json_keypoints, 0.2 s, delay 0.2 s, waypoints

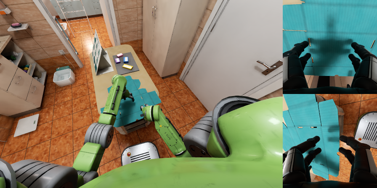R 353 -111 919, 39 4 -92, -92 -6 -39, 49, tips 18 -33 147, 18 33 147, -18 33 147, -18 -33 147. L 500 22 909, 0 -1 -100, 14 -99 1, 110, tips 18 63 147, 18 -63 147, -18 -63 147, -18 63 147. Base. Head -14 57. Camera 101 -17 1602, 53 -13 -84, -24 -97 0
{"right": {"points": [306.6, -116.2, 1030.1, 384.8, -108.8, 933.0, 321.0, -112.8, 906.0], "thumb": [18.4, -32.8, 146.6], "index": [18.4, 32.7, 146.6], "middle": [-18.4, 32.7, 146.6], "ring": [-18.4, -32.7, 146.6]}, "left": {"points": [500.2, 22.4, 1028.6, 508.6, -42.8, 909.0, 490.8, 86.0, 908.2], "thumb": [18.4, 62.9, 146.8], "index": [18.4, -63.1, 147.0], "middle": [-18.4, -62.6, 146.6], "ring": [-18.4, 63.1, 147.0]}, "base": [0.0, 0.0, 0.000], "head": [-0.245, 0.993]}

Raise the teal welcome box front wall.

{"right": {"points": [294.3, -114.3, 999.8, 375.3, -103.6, 905.3, 312.9, -111.3, 876.3], "thumb": [18.4, -32.5, 146.8], "index": [18.4, 32.9, 146.6], "middle": [-18.4, 33.0, 146.6], "ring": [-18.4, -33.0, 146.6]}, "left": {"points": [498.2, 25.8, 1002.1, 507.8, -39.6, 882.5, 489.8, 89.7, 881.7], "thumb": [18.4, 63.3, 146.7], "index": [18.4, -63.4, 147.0], "middle": [-18.4, -62.2, 147.2], "ring": [-18.4, 63.4, 147.0]}, "base": [0.0, -0.1, 0.000]}
